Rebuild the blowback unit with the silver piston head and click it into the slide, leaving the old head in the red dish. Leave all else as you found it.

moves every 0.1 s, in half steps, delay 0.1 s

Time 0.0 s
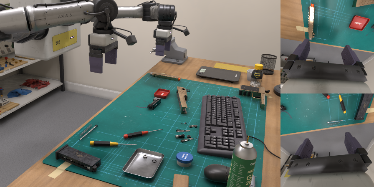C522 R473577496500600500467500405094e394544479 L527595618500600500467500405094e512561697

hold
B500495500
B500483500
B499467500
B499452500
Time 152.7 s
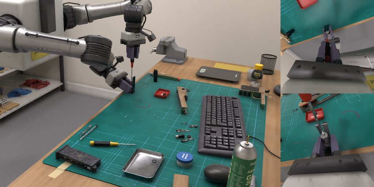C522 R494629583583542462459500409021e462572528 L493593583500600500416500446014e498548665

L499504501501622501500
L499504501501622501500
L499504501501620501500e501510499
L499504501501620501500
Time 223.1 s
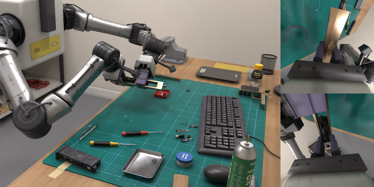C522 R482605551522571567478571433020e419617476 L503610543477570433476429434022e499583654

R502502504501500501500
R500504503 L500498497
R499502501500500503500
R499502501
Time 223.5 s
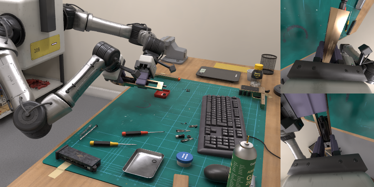C522 R482605552522571567477571433020e419617476 L503610543477571433476429434022e499583654

R500502503500502500500
hold
R501502501
hold
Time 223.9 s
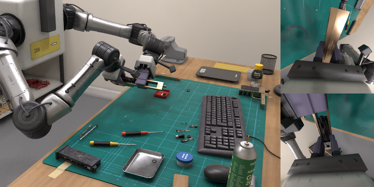C522 R482605552523571567477571433020e419617476 L503610543477570433476429434022e499584654

R501502501
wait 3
R501504501
R503504500
hold
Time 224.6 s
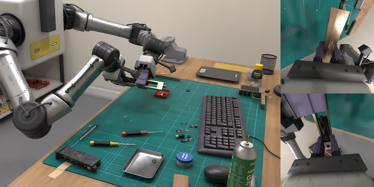C522 R482605551523571567477571433020e419617476 L504610543477571433476429434022e499584654

R500504500
R497504500
R496504502
R498502506
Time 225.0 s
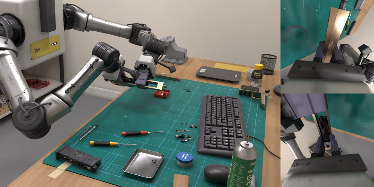C522 R482606551523571567477571433020e419617476 L503610543477571433476429434022e499584654

hold
hold
R500500506
R500502503
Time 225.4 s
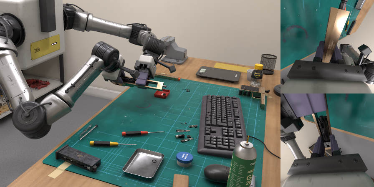C522 R482605552523571567476571433020e419617476 L503610543477570433476429434022e499584654

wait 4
R500502503
R503500503
R504500504
R506500502
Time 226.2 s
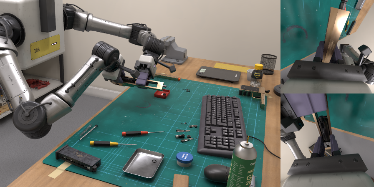C522 R482605552523571567476570433020e419617476 L503610543477570433476429434022e499584654

R504502501
R504502501
R503504500
R503504500
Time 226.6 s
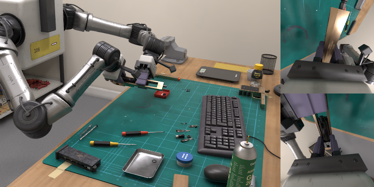C522 R482605551523571567476570433020e419617477 L504610543477570433476429434022e499583654

R501504499
hold
R499504499
R497506500
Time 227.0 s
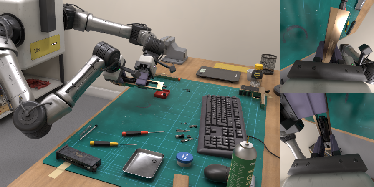C522 R482605551523571567477571433020e419617476 L503610543477570433476429434022e499583654

hold
R496504502500500503500
hold
R496502504
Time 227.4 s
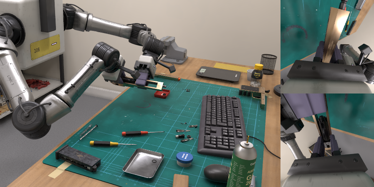C522 R482606551523571567477571433020e418617476 L503610543477571433476429434022e499583654

R496504504
hold
R497502503
R499500504
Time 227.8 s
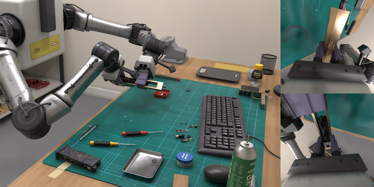C522 R481606551523571567476571433020e418617476 L503610543477570433476429434022e499584654

R500502503
R501504501500498500500
hold
hold
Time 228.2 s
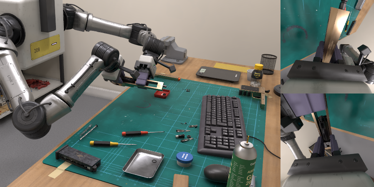C522 R481605551523571567477571433020e419617476 L503610543477570433476429434022e499584654

R500502503
R502500504
hold
R503498505
R504500504
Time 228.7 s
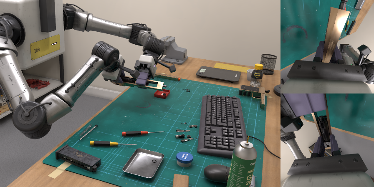C522 R481605552523571567476570433020e419617476 L503609543477570433476429434022e499583654

R504500504
R504500501
R504500501
R506502500
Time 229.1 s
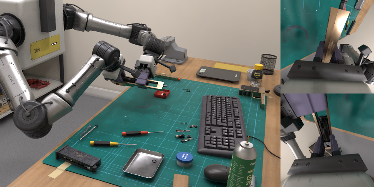C522 R482605552522571567476570433020e419617476 L504609543477570433476429434022e499583654

R506502500
hold
R503504500
R500504500
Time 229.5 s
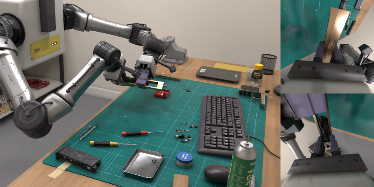C522 R482605551522571567476570433020e419617476 L504609543477570433476429434022e499583654

R497504500
R497504500
R497504500
R497502503
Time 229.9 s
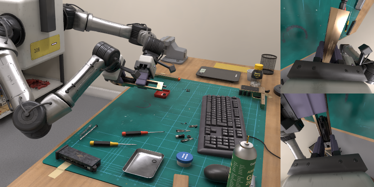C522 R482605551523571567477571433020e419617476 L503610543477570433476429434022e499583654

hold
hold
R502500504500502503500
hold
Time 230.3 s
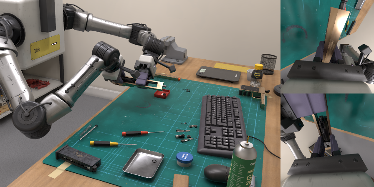C522 R482605551523571567476570433020e419617476 L503610543477570433476429434022e499583654

R500502503499498499500
R499504501498494496500
R500502500
R500502503501500501500
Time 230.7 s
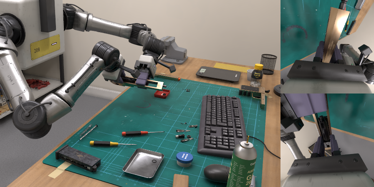C522 R482605551523571566478570432020e419617476 L503610543477570433476429434022e499584654

R502500504502504504500
R503502503502504504500
R501502501500498500500
R500502500498494496500
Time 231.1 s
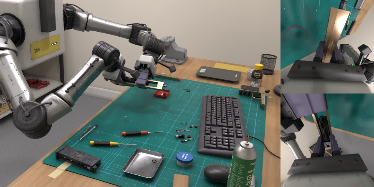C522 R482605551523571567475570433020e419617476 L504610543477570433476429434022e499583654

R501502501
hold
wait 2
R501502501501500501500
hold
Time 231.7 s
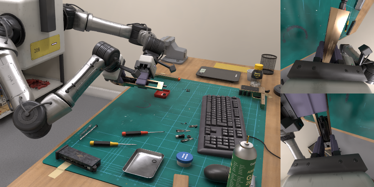C522 R482605551523571567478570432020e419617476 L504610543477570433476429434022e499583654

R499502501500502503500
R500502503502506504500
R501502501502506504500
R500504500500500503500
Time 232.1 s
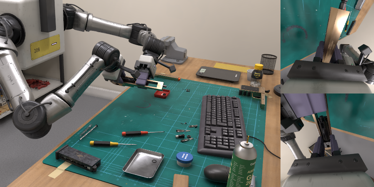C522 R482605551523571567476570433020e419617476 L503610543477570433476429434022e499583654

R499502501499496499500
R499502501498494496500
R499502501500498497500
R500502503502502504500
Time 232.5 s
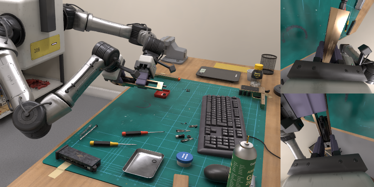C522 R482605551523571567477570433020e419617476 L503610543477570433476429434022e499584654

R500502503502504507500
R502500504
R502500504500500500500
R503502503498496496500
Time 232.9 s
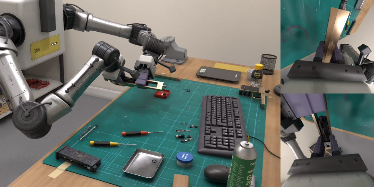C522 R482605551522571567475570434020e419617476 L503610543477570433476429434022e499584654

R501502501
R503502500500500500500
R500500503502502504500
hold
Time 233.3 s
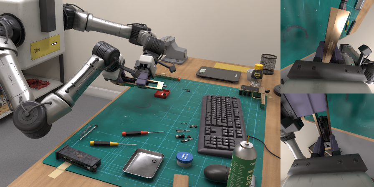C522 R482605551523571567477570433020e419617476 L503609543477570433476429434022e499584654

hold
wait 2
R501504501501502501500
R503504500
R503502500500500500500
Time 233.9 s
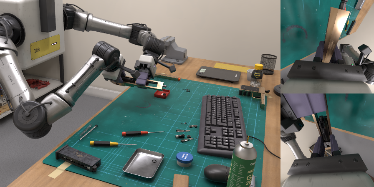C522 R482605551523571567475570434020e419617476 L503610543477570433476429434022e499583654

R501502501499496499500
R500502503498496496500
R500502503
hold
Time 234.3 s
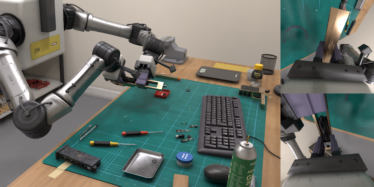C522 R482605551523571567477570433020e419617476 L504610543477570433476429434022e499583654

hold
R500502500500496500500
R501502499
R500504500500500500500
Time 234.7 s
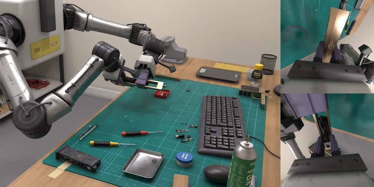C522 R482605551523571567478570433020e419617476 L503610543477570433476429434022e499583654

R500504503500504503500
R499502501502504504500
R497502503500500503500
R499502501500496497500
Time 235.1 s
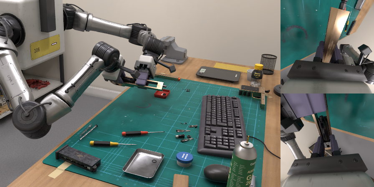C522 R482605551523571567476570433020e419617476 L503610543477570433476429434022e499584654

R497502503498494496500
R499502504500498500500
R500500506502502504500
R502500504502504504500
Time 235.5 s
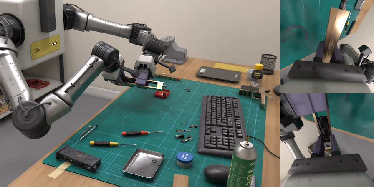C522 R481605551523571567478570432020e419617476 L503610543477570433476429434022e499583654

hold
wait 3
R500502503
hold
R503502503499496499500
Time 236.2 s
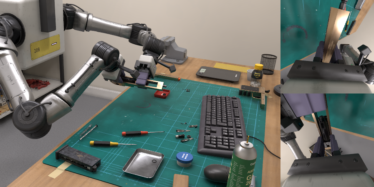C522 R482605552523571567476570433020e419617476 L503609543477570433476429434022e499583654

R503500503498494496500
hold
hold
R501502501501500501500
R501502501503502503500
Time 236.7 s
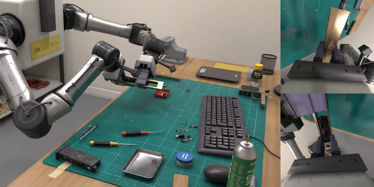C522 R482605551523571566478570432020e419616476 L504609543477570433476429434022e499583654

R501502501502504504500
hold
R503500503500504503500
R504500501502504504500
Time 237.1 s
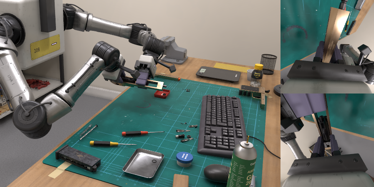C522 R482605551523571567475570433020e419617476 L503609543477570433476429434022e499583654

R504502501502504504500
R506502500
R504504498
R505504497
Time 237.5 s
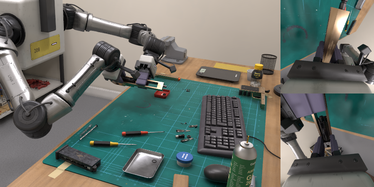C522 R482605552522571567474570434020e419617476 L504610543476570433476429434022e499584654

hold
R503504497
R500506497
hold
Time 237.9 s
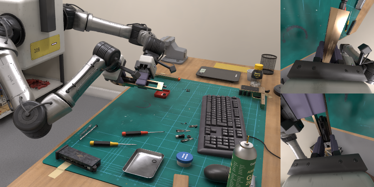C522 R482605551522571567474571434020e419617476 L504610543476570433476429434022e499584654

hold
R500504500500502503500
R499506499
R497506500
R497504500
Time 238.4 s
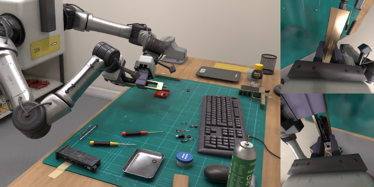C522 R482605551523571567474571434020e419617476 L503610543477571433476429434022e499584654

R496504502
R497504503
hold
hold
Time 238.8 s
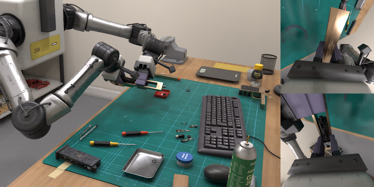C522 R482605551523571567474571434020e418617476 L503610543477571433476429434022e499584654

hold
R500500500500500500510
R500500500500500500507
hold
hold
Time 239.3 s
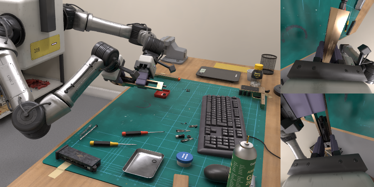C522 R482605551524571567475571434023e418617476 L503609543477570433476429434022e499583654

hold
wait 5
R501500499500500500473
R501496493
R505494488500498500500
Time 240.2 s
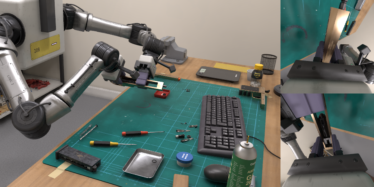C522 R482605551523571567474571434027e418617476 L503609543477570433477429434022e499583654

R516496488499498499500
R526498488497498497500
R526500491498498496500
R521500492
